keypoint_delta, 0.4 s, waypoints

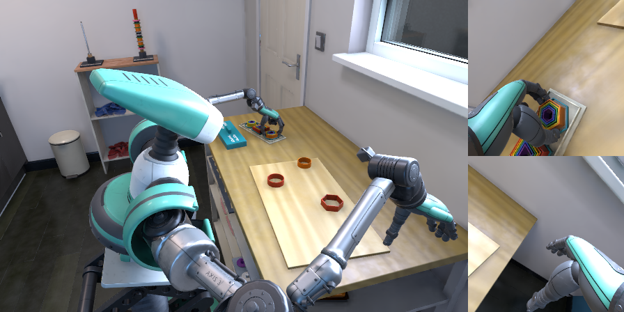R 359 502 505, 0 100 0, 97 0 25, 96, tips 15 -12 123, 21 106 124, 4 106 125, -13 107 122, -28 104 102. L 149 666 1377, 1 100 1, -100 1 -5, 56, tips 15 -11 124, 24 -82 125, 6 -82 126, -10 -40 63, -21 -39 58. Base. Camera 696, -2 50 87, 100 5 0

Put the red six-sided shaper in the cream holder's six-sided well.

R500500500 L501477494488500500512500501t500507500i500492500m500491500r500500502l500500502 B500500500
